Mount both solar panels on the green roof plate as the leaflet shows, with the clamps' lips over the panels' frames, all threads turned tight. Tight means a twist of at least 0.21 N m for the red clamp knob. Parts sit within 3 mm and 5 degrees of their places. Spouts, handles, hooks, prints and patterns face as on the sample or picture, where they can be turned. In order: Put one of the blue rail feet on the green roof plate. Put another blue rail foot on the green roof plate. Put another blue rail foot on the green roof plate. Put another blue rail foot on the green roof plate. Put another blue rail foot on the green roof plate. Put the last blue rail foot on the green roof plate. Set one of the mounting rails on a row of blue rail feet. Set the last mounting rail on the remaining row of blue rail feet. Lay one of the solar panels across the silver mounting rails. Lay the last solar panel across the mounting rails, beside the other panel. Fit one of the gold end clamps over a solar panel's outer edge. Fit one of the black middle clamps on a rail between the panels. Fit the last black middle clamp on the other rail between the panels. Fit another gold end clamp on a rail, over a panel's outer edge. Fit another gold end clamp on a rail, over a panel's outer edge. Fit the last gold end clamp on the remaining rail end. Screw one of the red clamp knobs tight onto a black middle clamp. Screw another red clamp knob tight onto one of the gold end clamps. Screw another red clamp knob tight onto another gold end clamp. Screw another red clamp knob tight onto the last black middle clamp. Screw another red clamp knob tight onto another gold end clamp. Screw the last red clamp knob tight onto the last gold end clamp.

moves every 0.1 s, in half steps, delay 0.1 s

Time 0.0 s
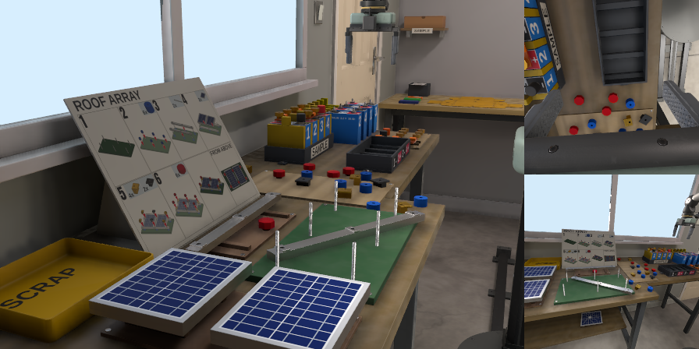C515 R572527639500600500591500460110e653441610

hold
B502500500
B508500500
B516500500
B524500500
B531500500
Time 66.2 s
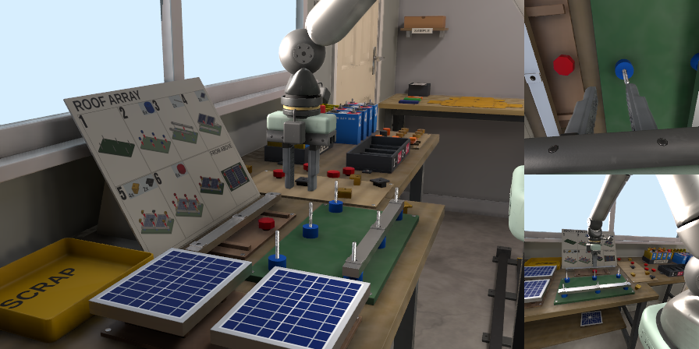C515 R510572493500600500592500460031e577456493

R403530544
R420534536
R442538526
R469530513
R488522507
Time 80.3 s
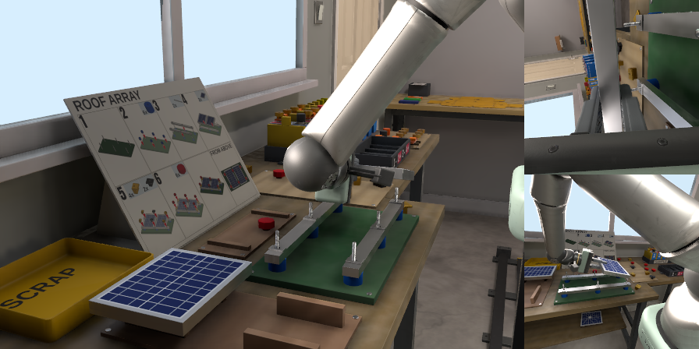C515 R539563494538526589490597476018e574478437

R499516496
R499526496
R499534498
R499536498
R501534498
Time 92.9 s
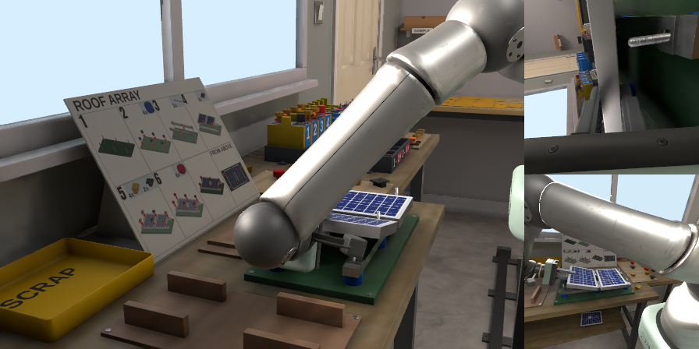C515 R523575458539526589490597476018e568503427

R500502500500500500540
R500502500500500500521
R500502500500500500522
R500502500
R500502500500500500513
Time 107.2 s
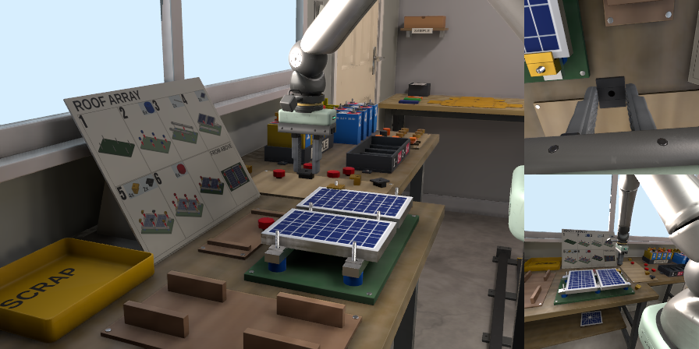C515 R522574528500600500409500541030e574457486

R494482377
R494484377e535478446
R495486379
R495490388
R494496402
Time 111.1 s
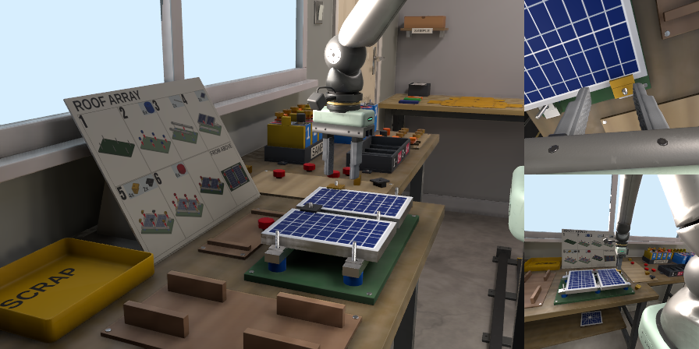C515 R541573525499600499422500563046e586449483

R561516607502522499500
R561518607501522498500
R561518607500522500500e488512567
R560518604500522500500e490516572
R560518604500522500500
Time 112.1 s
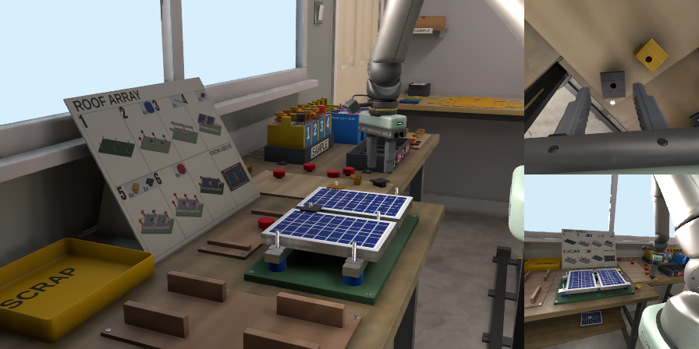C515 R568584573500600500448501586046e579459514

R501506502
hold
hold
hold
R501512498
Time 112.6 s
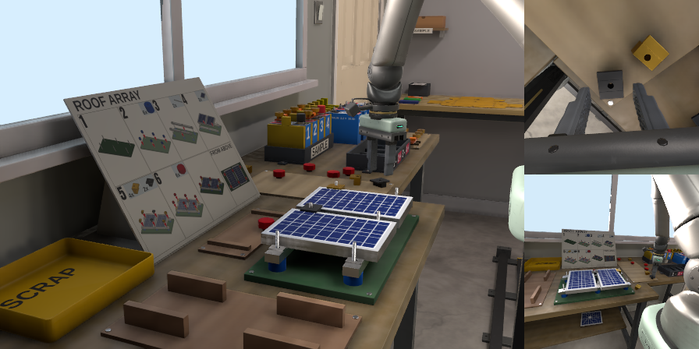C515 R568585574500600500449500586046e579459514

R501524498
R500524500
R500518500
R500510500
hold
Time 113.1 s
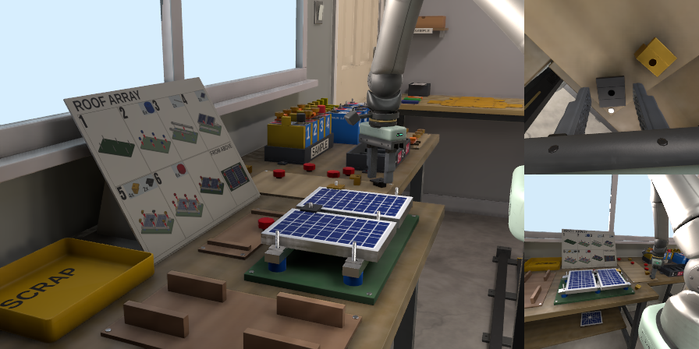C515 R568590573500600500449500586046e577462517

hold
R500500500500500500460
R500500500500500500460
R500500500500500500460
R500500500500500500490
R500500500500500500490
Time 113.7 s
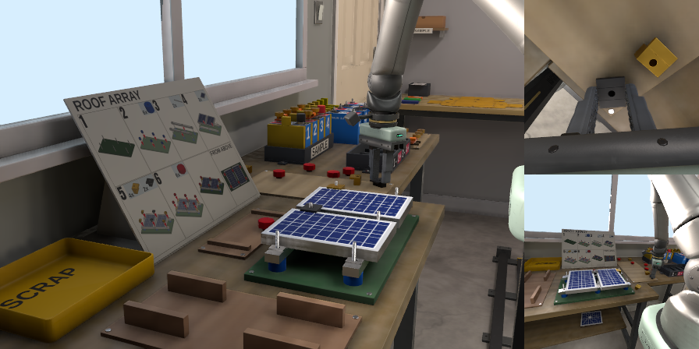C515 R568590573500600500449500586030e577462517

R500500500500500500490
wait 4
R498488499
R498474493
R494462473500496500500
R490456451500490500500
R483460419500486500500
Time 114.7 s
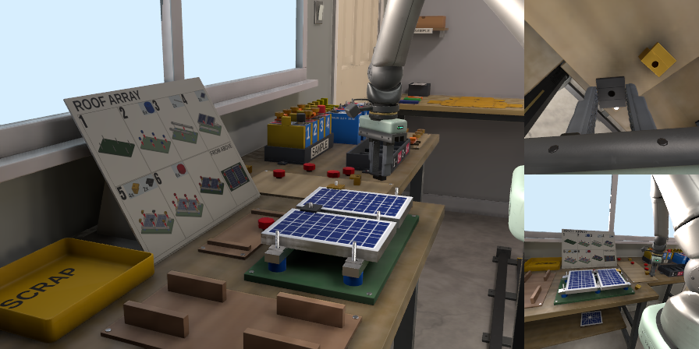C515 R567583568500600500446500584030e581456510

R477470397500482500500
R474474385501478498500
R473476383501478498500
R474476381498478499500
R473476383498480499500
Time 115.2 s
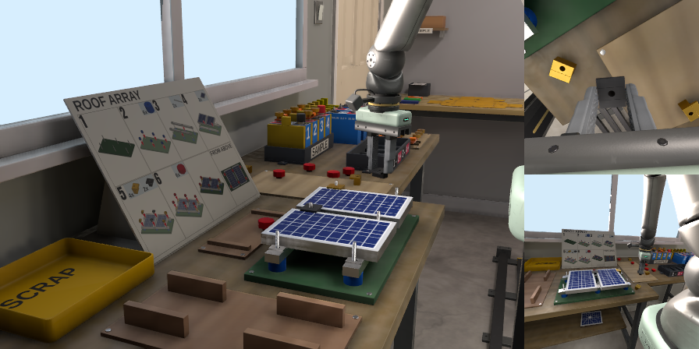C515 R560575537500600500430500572030e591446489

R473476383500480500500
R474478381500478500500
R474482381498478499500e545482463
R473486383498478499500
R471492382500478500500
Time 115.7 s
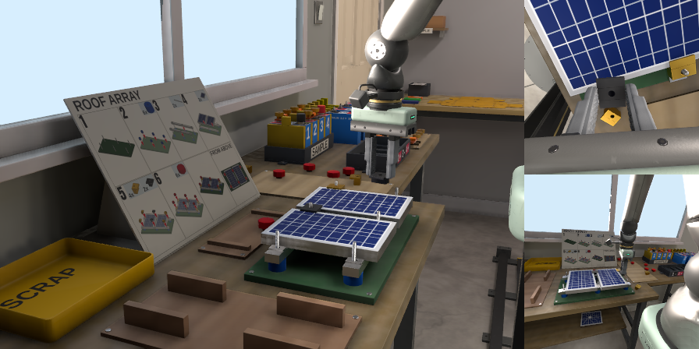C515 R554570505500600500417500556030e603441477

R472498380499478502500
R475502390498480499500
R481506406498484499500
R486508437498490499500
R493508469499494502500
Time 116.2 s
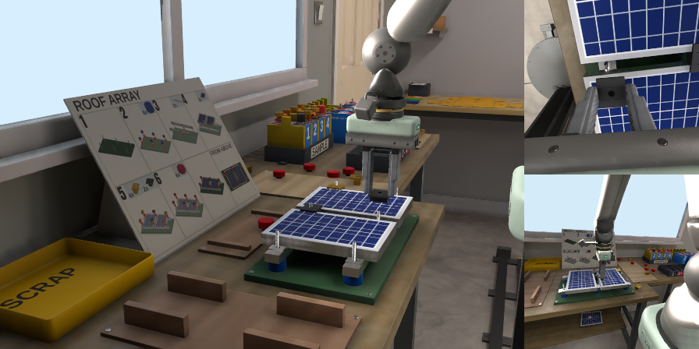C515 R548571478500600500409500542030e605442467

R497506489
hold
hold
hold
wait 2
R498500501
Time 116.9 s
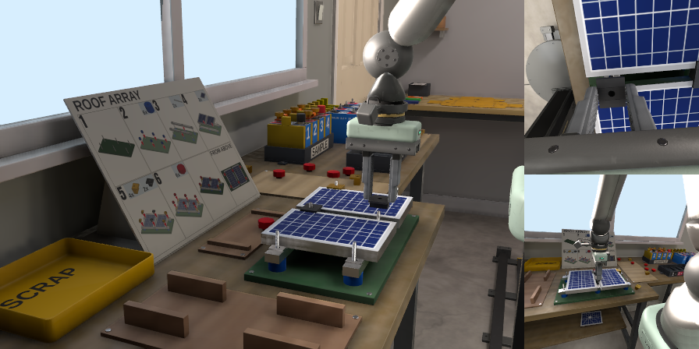C515 R548571476499600500409499541030e604442466

hold
hold
hold
R500504500
R502508501
R502514501
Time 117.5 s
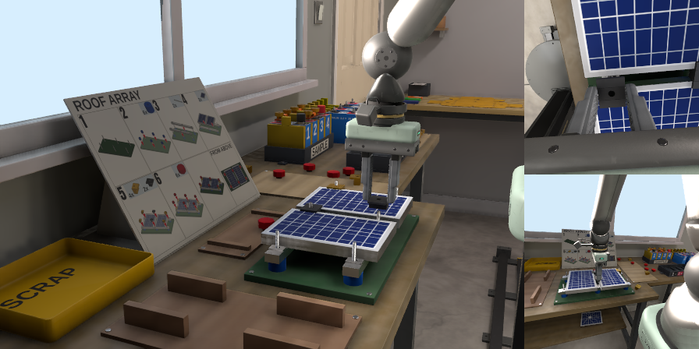C515 R548572476499600500409499541030e603443466

R502520501
R500526500
R500526500
R500520500
R500512500
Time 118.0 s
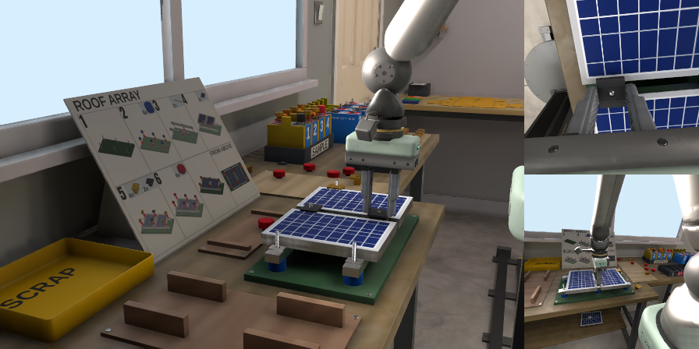C515 R548578476500600500409499541030e598445464

R500506500
hold
hold
R500500500500498500516
hold
hold
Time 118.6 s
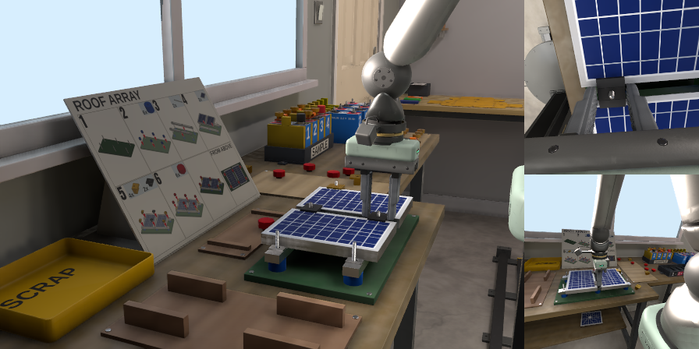C515 R548579476499600500408499540045e598445464

hold
R499494502
R501482502
R503472518500492500500
R504470541501480498500
R507478573501466498500
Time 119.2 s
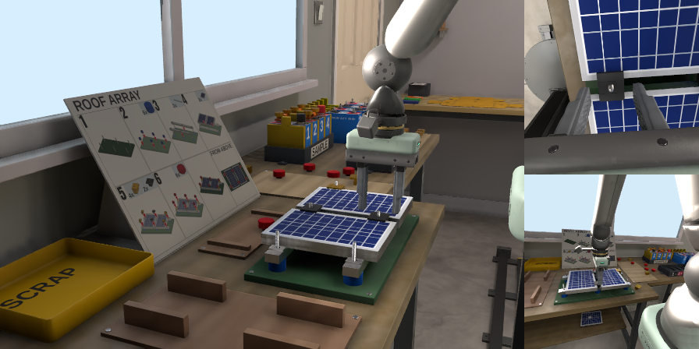C515 R548575479500600500407499536046e601443468

R509494601500450500500
R512506619500440500500
R512510625500438500500
R513512627500438500500
R513512627500438500500
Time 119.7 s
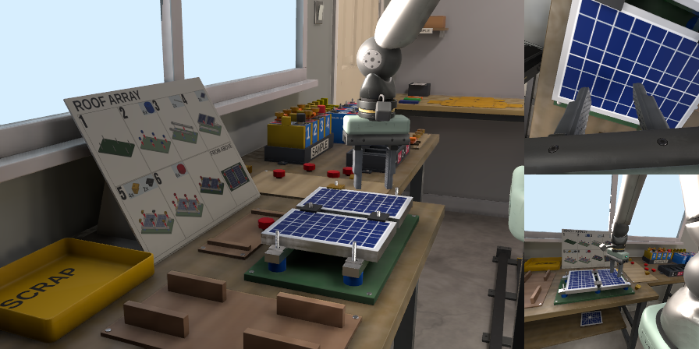C515 R551574509500600500401500486046e597443485

R513510627500436500500
R514510626500436500500
R513510627502436501500
R513512627502438501500
R514512626500438500500e495524586
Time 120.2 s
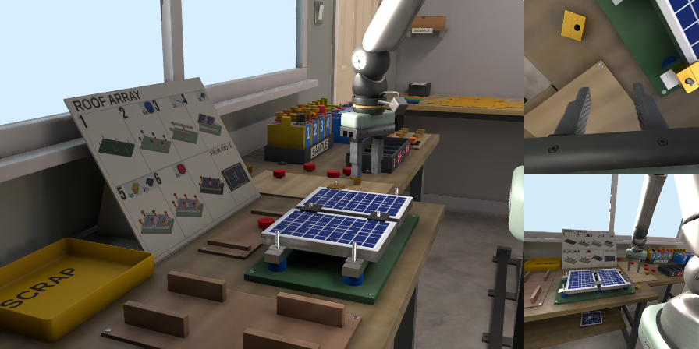C515 R553577544500600500426500433046e591448506

R514510626500436500500e500528588
R512512619502442501500e502530582
R510518604502450501500
R509522574502462501500
R504522541502478501500
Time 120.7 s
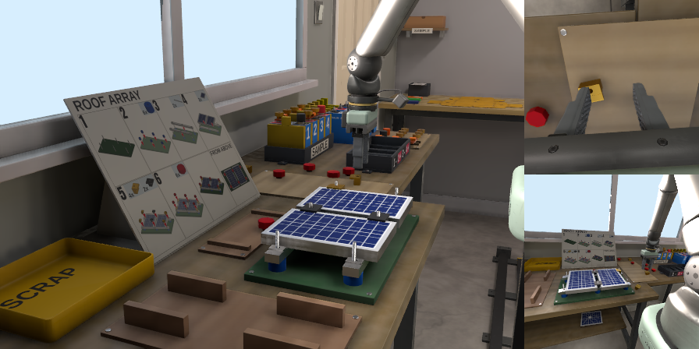C515 R557582576500600499473500404046e591456527

R502516515
R501508504500498500500
R500500500
hold
hold
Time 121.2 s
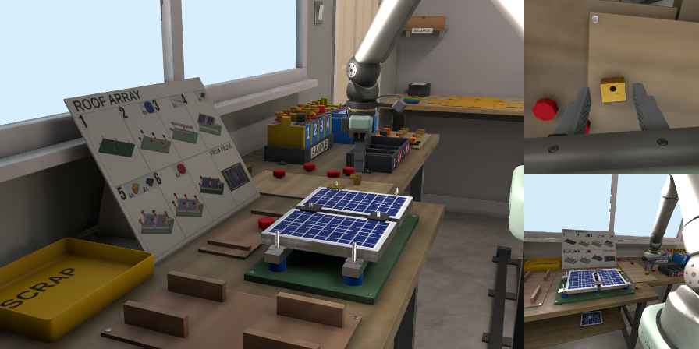C515 R557584578500600500476500403046e590458529

hold
R500510500
R500520500
R500528500
R500532500
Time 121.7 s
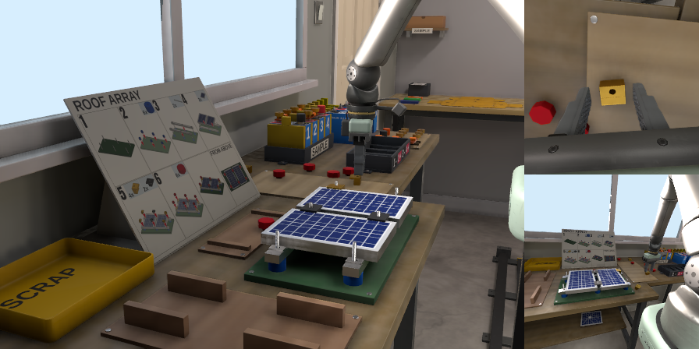C515 R557588578500600500476500403046e589460530

R500524500
R500512500
hold
R500502500
R500500500500500500460
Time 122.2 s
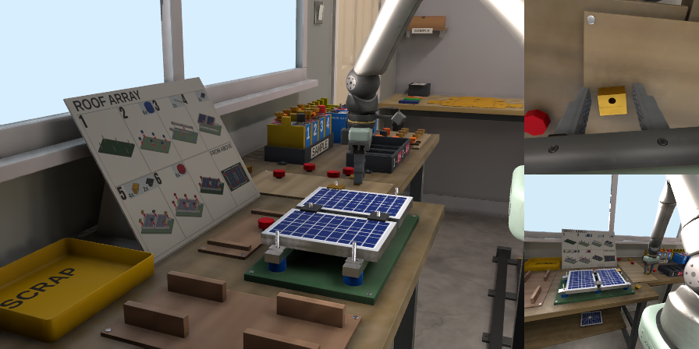C515 R557591578500600500476500403046e588462532

R500500500500500500460
R500500500500500500462
hold
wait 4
R500488500
R497474495500502500500
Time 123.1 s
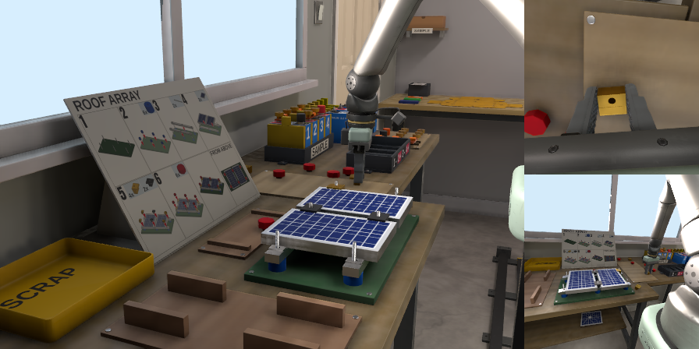C515 R557591578500600500476500403029e588461532

R491462476500510500500
R481456454500518500500
R468458425501528498500
R458464406501538498500
R453470396500542500500
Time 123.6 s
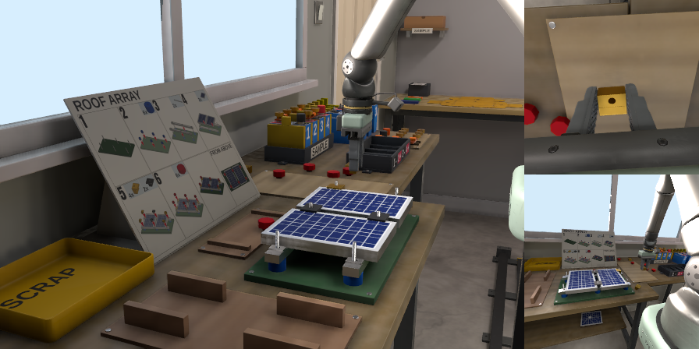C515 R550580563500600500456501410029e588453517

R453472394500542500500
R455472394500542500500
R454472392498544499500
R454476392498544501500
R451482393500544500500
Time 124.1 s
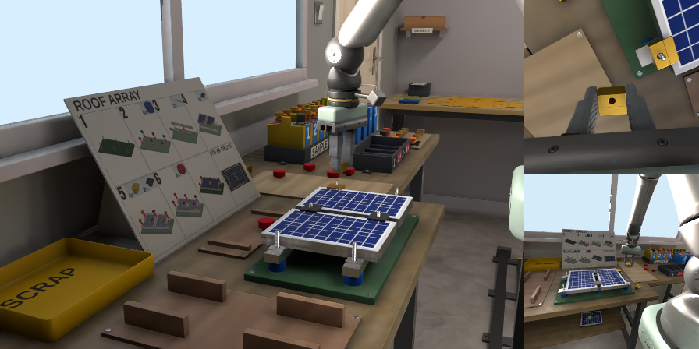C515 R538572533500600500424500435029e588448496

R452488391500544500500
R452494391500544500500
R452498391500544500500
R452500389500544500500e490510445
R452500389499546502500
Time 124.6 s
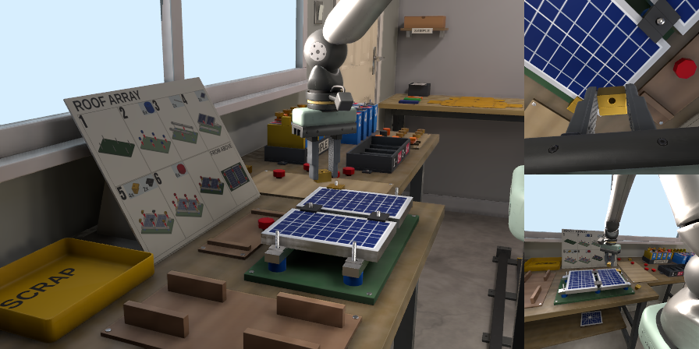C515 R525571503501600501404501471029e586449478

R452500391499546502500
R452500389500544500500
R452500391500544500500
R452500391499544502500
R452500391499544502500
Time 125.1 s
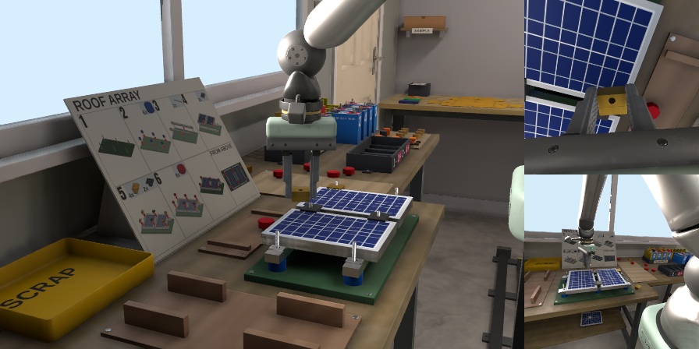C515 R513571472500600500401500514029e583456460

R458502399500540500500
R463506415500536500500
R475510444498524501500
R486510471498512501500
hold
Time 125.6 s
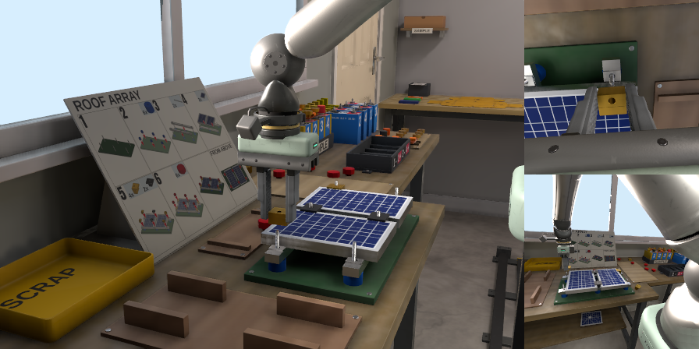C515 R505572453500600500408500540029e580463449

R499500498
hold
R500500500
hold
R500504500
R499510502
R499518502
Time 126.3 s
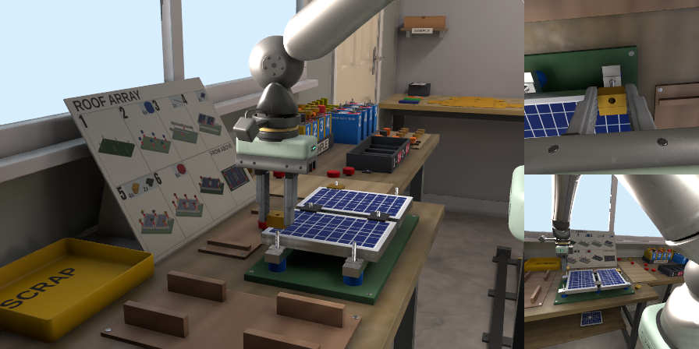C515 R505573452500600500408500540029e579464449

R502524501
R502530501
R500530500
R498524499
R500514500
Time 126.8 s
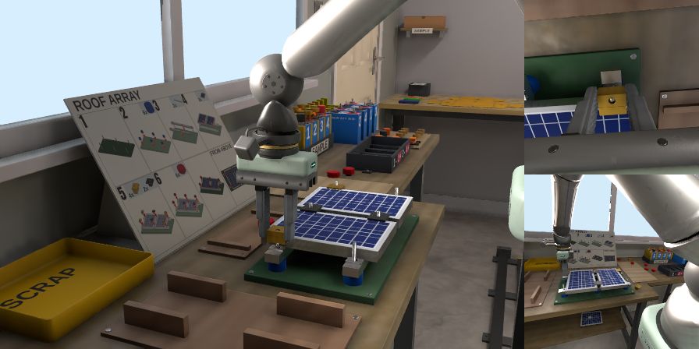C515 R505580453500600500408500540029e576467448

R500506500
hold
hold
R500502500500500500517
hold
hold
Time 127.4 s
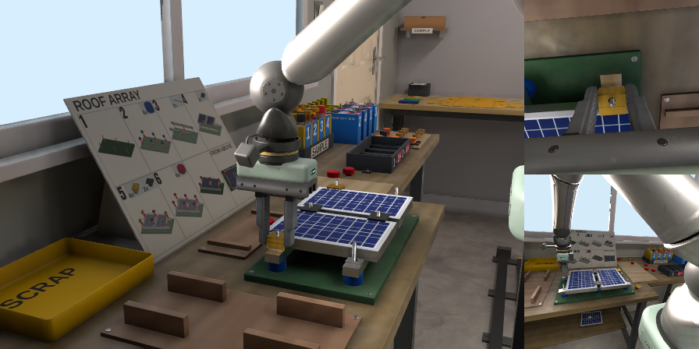C515 R505582452500600500408500540046e576467447

hold
R499494502
R499482502
R509470511500504500500
R524462524500510500500
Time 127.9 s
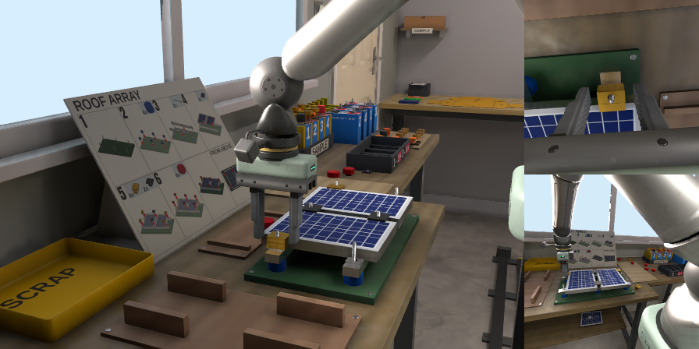C515 R506577454500600500409500542046e578465448

R542466546500518500500
R562478569501526498500
R575488584501530498500
R579494589500532500500
R581496590500532500500
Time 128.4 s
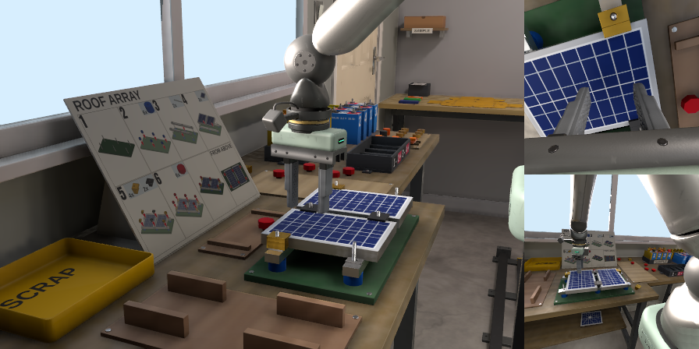C515 R522572473500600500421500562046e588454456

R579496589502532499500
R579496589502532499500
R581498590500532500500e530470547
R581498592500532500500e527474550
R579498591501532498500
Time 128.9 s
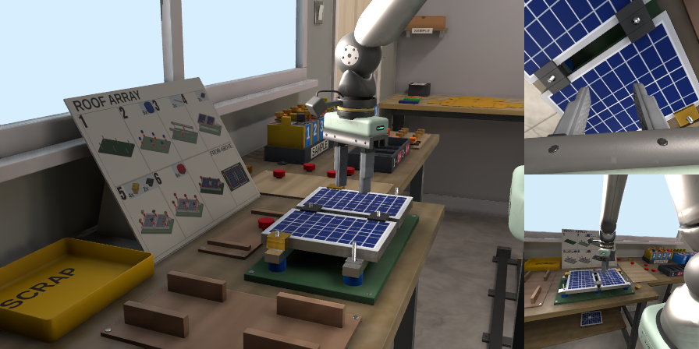C515 R544572498500600500444500583046e596445468

R579498589501532498500
R579498589500532500500
R576510586502532501500
R570528578502528499500
R554546563501522498500
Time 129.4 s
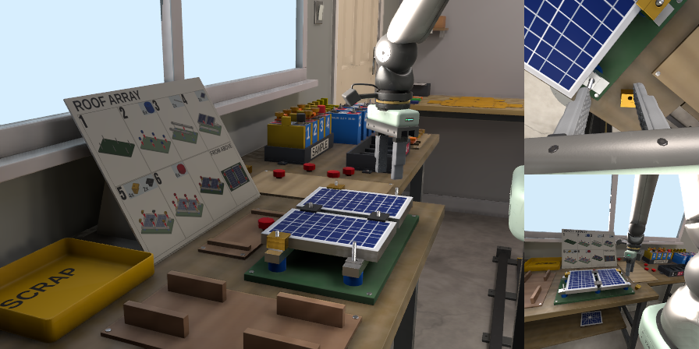C515 R564574522500600500470500595046e598443479

R537558543501516498500
R522552525500510500500
R510536509
R504518501
R498508499
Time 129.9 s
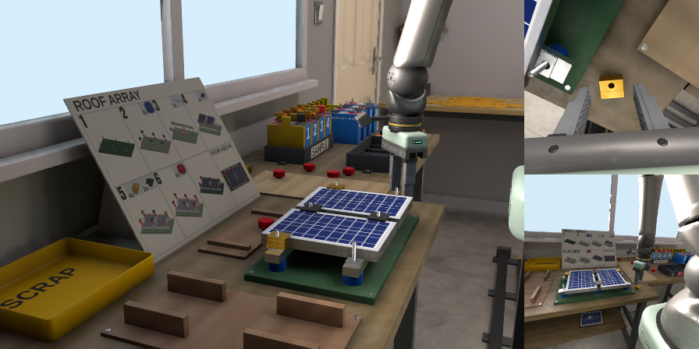C515 R570585528500600500478500598046e588448487

hold
hold
hold
R500512500
R500524500
R500528500501500498500
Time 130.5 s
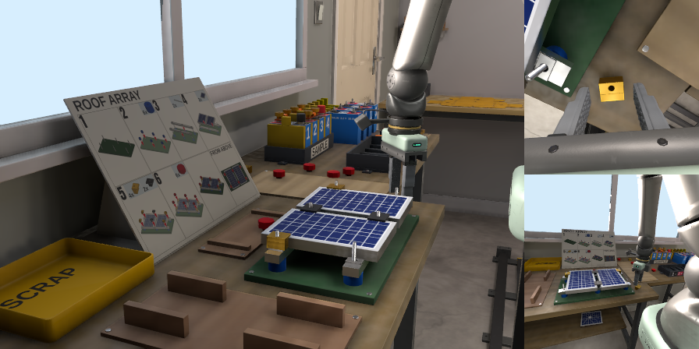C515 R569587528500600500478500598046e585449489

R501522498
R501512498
hold
hold
R500500500500500500460
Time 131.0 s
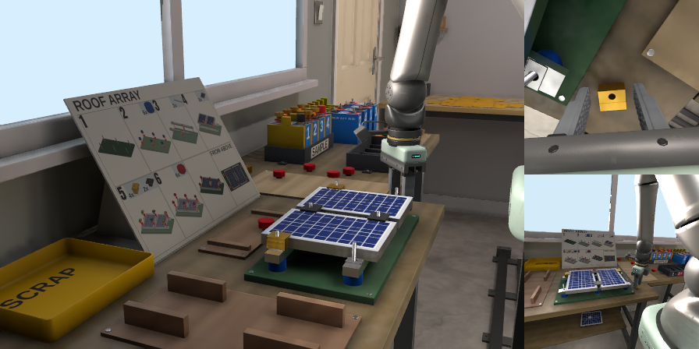C515 R570591528501600500478500598046e583451491

R500500500500500500460
R500500500500500500470
hold
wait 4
R500488500
R498470499
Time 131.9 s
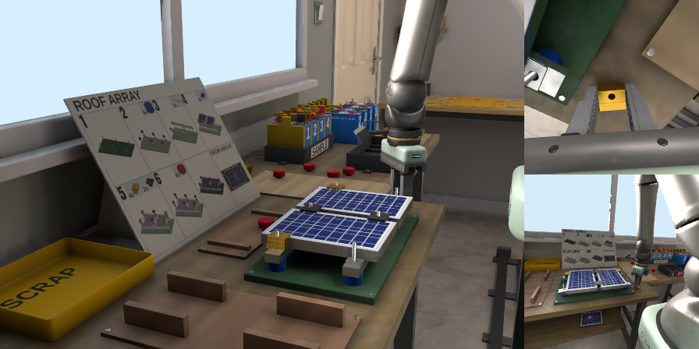C515 R570591528501600500478500598029e583451490

R495444488500496500500
R487426473500492500500
R479418452500486500500
R469422432500478500500e593460457
R460446411500472500500e575474468
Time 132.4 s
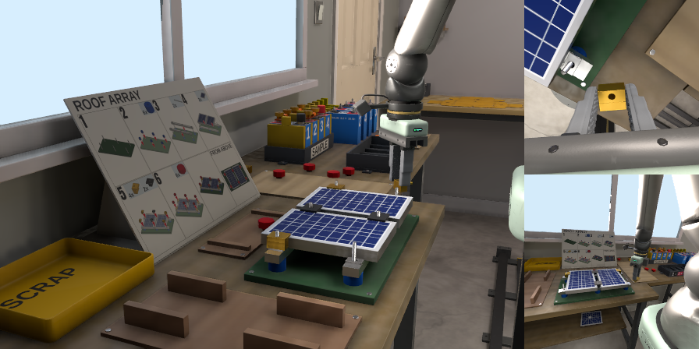C515 R566573520500600500470500595029e603441478

R454470398500468500500
R449490388500466500500
R450498384498466499500
R448502384498464499500
R448502384500464500500
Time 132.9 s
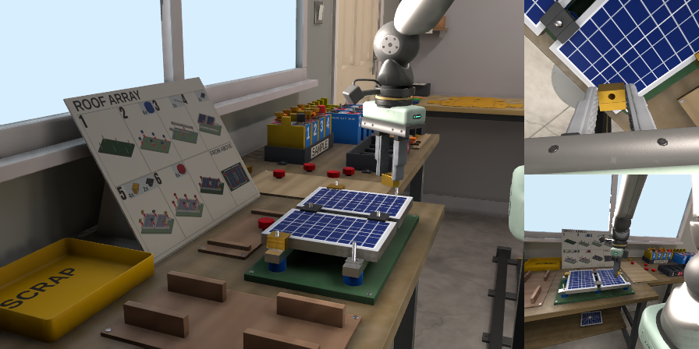C515 R554568491501600501442500582029e608441467

R448502382500464500500
R448502382498464501500
R447502386498466501500
R449502386498466499500
R453506394500466500500
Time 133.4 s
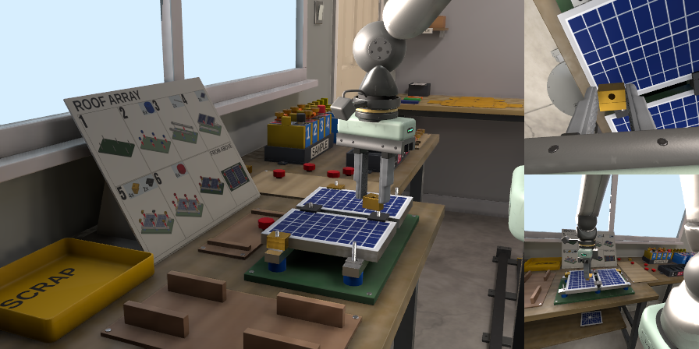C515 R540568459500600501418500558029e604447453

R457510407499472502500
R471512439498482501500
R485512466498490499500
R495508488
hold
